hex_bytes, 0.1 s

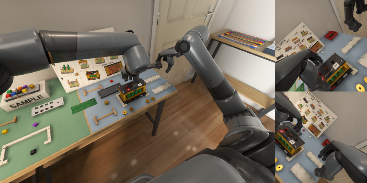R 142 357 515, -1 100 2, -66 -2 75, 34, tips 17 21 123, 26 71 124, 6 72 125, -13 40 67. L -30 389 429, -2 100 1, 42 2 -91, 67, tips 16 -5 124, 27 -88 125, 6 -88 124, -13 -40 67. Base. Camera 505, 0 73 69, 100 0 0

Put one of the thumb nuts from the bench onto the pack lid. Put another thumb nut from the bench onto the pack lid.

8A57BE8307F57F8735A5F7FF80E8018008008008008008008008008007D98797FD7F87FF8EF4ED800800800800800800800800800800800800800800800
